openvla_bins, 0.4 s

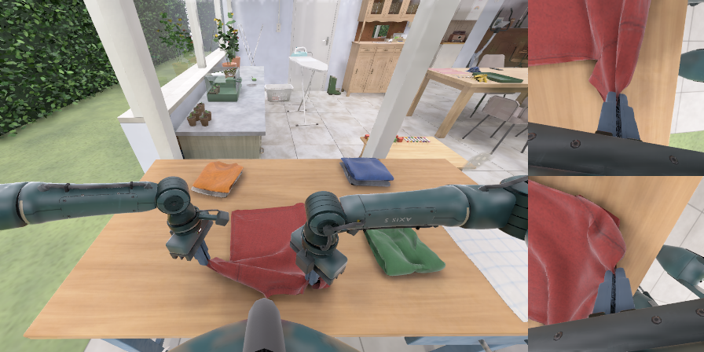R 112 238 459, 3 83 56, 60 43 -68, 2. L -155 214 504, 14 84 52, -23 54 -81, 3. Base. Head 0 39. Camera 1385, 0 -78 -63

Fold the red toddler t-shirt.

111 139 139 129 145 126 4 112 135 139 122 127 135 5 128 128 128 128 128
